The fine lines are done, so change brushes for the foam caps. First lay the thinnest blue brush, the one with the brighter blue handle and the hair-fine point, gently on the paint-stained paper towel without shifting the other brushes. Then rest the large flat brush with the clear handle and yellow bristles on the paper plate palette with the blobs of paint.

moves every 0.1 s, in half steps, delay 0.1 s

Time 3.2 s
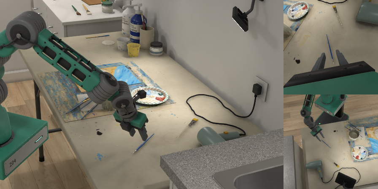C527 R507735626525585546586501450042e416624597

hold
R500500500
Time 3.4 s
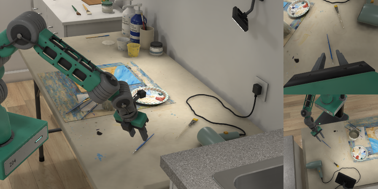C527 R507735626526586545587500451042e416624597

hold
R502506504500500500480
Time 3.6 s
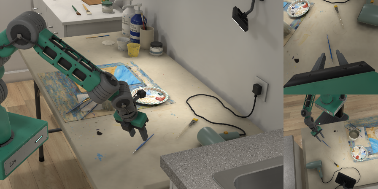C527 R507735626526585545587500451042e416624597

R506522514
R511540524502500500500
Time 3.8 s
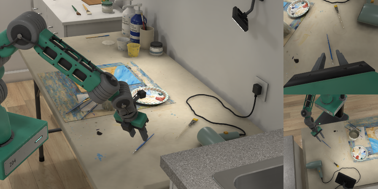C527 R507736627526585545587500451042e416624597

R511546528
R509542524
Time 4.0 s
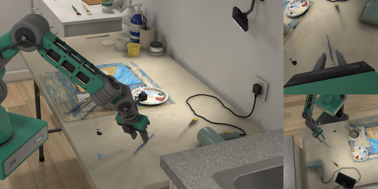C527 R508741629525585546587500451034e419626598

R508530518
R506524514
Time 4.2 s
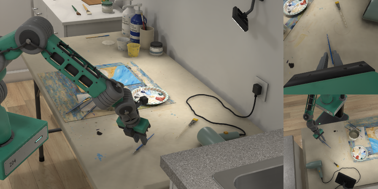C527 R509744632525585546587500451022e422628599

R504516510
R502510506
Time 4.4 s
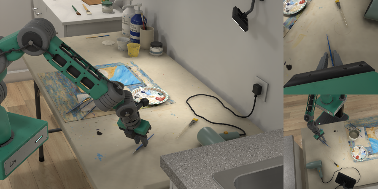C527 R510747633525585546587500451022e423630599

hold
hold
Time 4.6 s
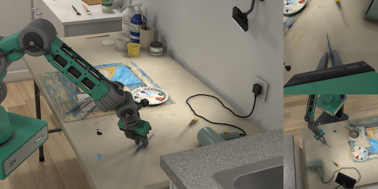C527 R510747633525585546587500451022e424630599

R500500500500500500485
hold
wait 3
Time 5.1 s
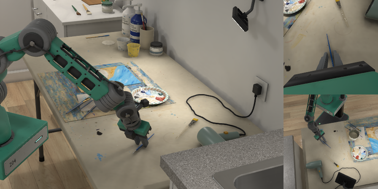C527 R510748634525585546587500451022e424630599

hold
hold
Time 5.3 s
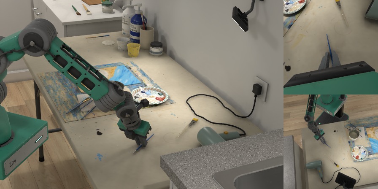C527 R510748634526585546587500451009e424630599

R500500500500500500497
hold
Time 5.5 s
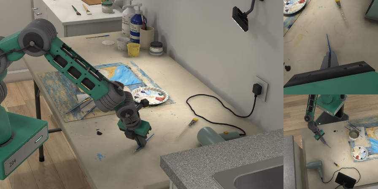C527 R510748634526585546587500451006e424630599

hold
R500500500500500500508
hold
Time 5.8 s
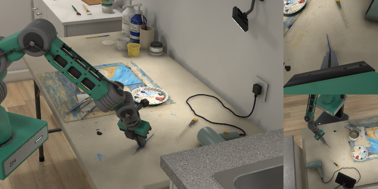C527 R510748634526585546587500451005e424630599

hold
hold
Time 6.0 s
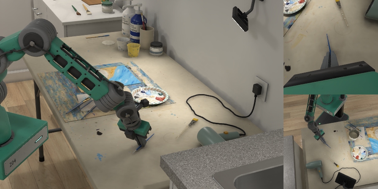C527 R510748634526585546587500451005e424630599

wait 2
R492472508
R480446520
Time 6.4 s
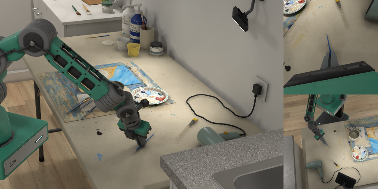C527 R510748634526585546587500451006e424630599

R461430543500508500500
R443438563500514500500
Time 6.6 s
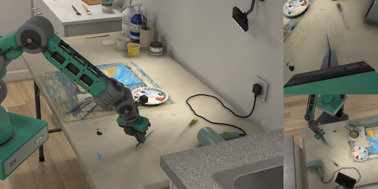C527 R508742635526585546587500451006e420627600

R434442575500518500500
R430448580500520502500
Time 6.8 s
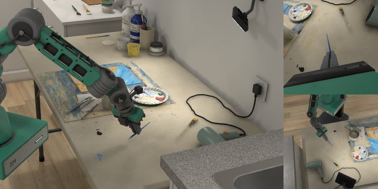C527 R503736641528585545585500447006e412622604

R430452582500520502500
R430454586500518502500
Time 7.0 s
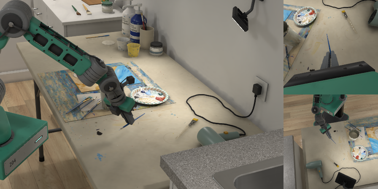C527 R496730649532585542580500441006e403617607

R432456587500518502500
R434460587500520502500
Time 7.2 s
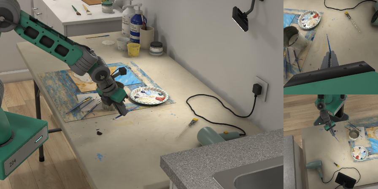C527 R489726658534585540576500435006e394614609

R434462591498520500500
R436466591498518500500
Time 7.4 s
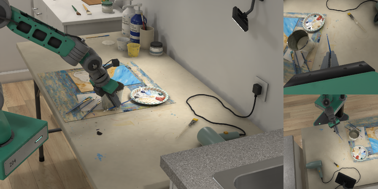C527 R484723665536585538573500431006e387612609

R438472595500518502500
R438476597500520502500
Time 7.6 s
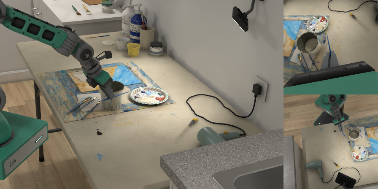C527 R476718676539585534566499425006e383612610

R440482601500520500500
R444488603500520500500
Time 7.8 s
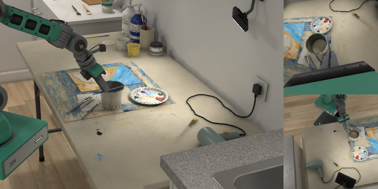C527 R471716684540586532562500422006e381611611

R448500603502520500500
R454510605502520498500
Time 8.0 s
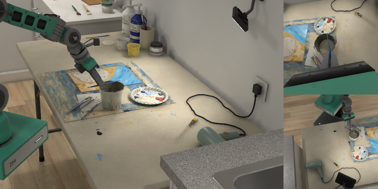C527 R464714697543586528555500416006e382612615

R460526607502520498500
R466540605500520498500
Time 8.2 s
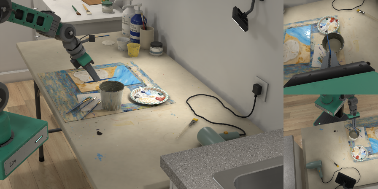C527 R459715707545585525549500413006e384613621

R478560598500520500500
R488572588502520500500
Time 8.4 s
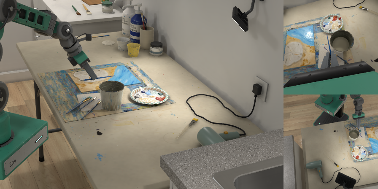C527 R456719718547585522542500409006e386617632

R497582570502520498500
R503580552502516498500
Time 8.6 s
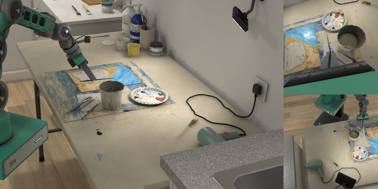C527 R454726727548586518535500406006e388622643

R507570532502512498500
R508552516502510500500
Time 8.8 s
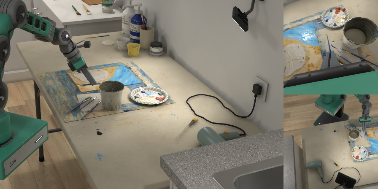C527 R454734733550585515529499404006e389629652

R504528504
R502510502
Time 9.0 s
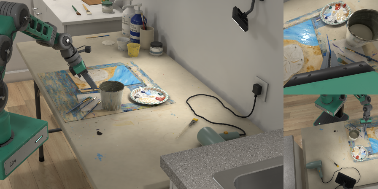C527 R455740735551585513525500403006e390633656

hold
hold
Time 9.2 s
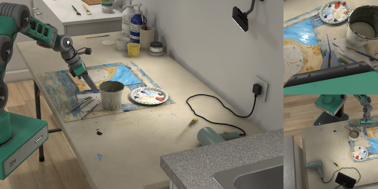C527 R455741735551585513525500403006e390634656

R500510500
R500520498
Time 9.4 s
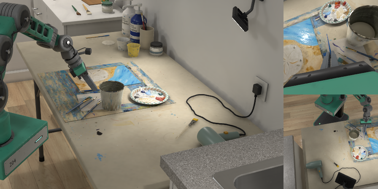C527 R455741735551585513525500403006e390634656

R502522498
R502518500
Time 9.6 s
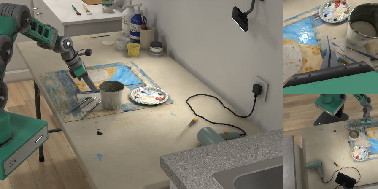C527 R455743735551585513525500403006e390634657

R500512500
R500508500498500500510
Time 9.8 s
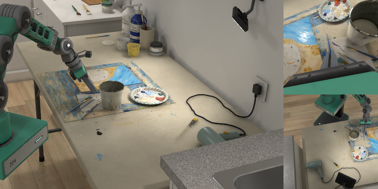C527 R455745735551585513525500403006e390635658

R500502500500500500508
hold
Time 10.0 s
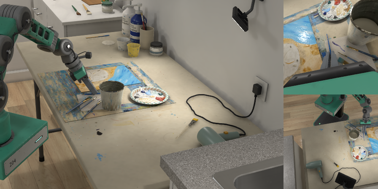C527 R455746735551585513525500403006e390636658

hold
hold
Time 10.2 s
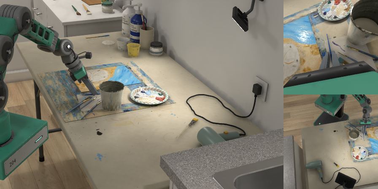C527 R455746735551585513525500403015e390636658

hold
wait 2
R508476504
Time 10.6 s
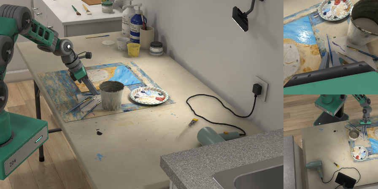C527 R455746735551585513525500403014e390636658

R522450510
R550436517500494498500
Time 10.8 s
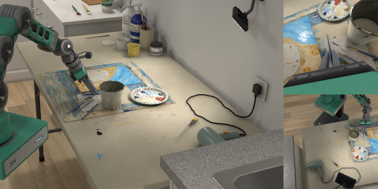C527 R456745735551585513525500403014e391635658

R576442522500486498530
R594450518500482500500
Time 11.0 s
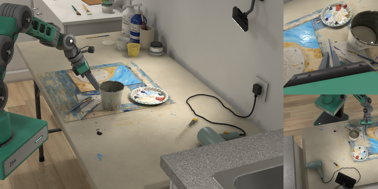C527 R460738737551585514526500403014e392634657

R600458508500480500500
R604466490500480498500
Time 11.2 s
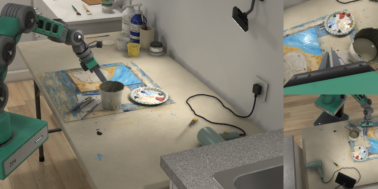C527 R470733739550585517532500405014e396634656

R606472478500480498500
R601478464502480498500
